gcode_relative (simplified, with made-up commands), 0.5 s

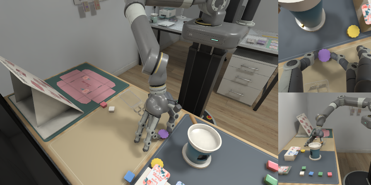R 613 125 30, 13 32 -94, 96 -29 3, 37, tips 0 -32 175, 30 104 172, 0 28 178, -30 107 171. Base. Camera 954 297 535, -58 -51 -63, -66 75 0

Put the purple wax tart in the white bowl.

G91 G1 X-3.5 Y-0.5 Z69.7 A0.0 B0.1 C-7.9 S22.0
M100 (index) 0.0 -5.9 2.0
M100 (ring) 0.0 -6.3 2.7
